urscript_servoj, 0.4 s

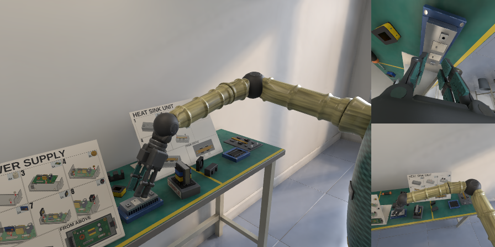R joints 101 23 77 94 -83 -48 4, 813 152 84, 23 49 -84, -91 41 -1, 35. Torso joints 514. Base. Camera 359 738 566, 40 -85 -33, -91 -42 -2
servoj([1.7639, 0.3996, 1.3448, 1.6357, -1.4509, -0.8389, 0.0768])
rq_move(175)
set_torso([0.514])
set_base([0.000, 0.000, 0.0000])

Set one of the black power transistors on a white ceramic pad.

servoj([1.8202, 0.4881, 1.3758, 1.7089, -1.3979, -0.9294, -0.0400])
rq_move(182)
set_base([0.000, 0.000, -0.0004])
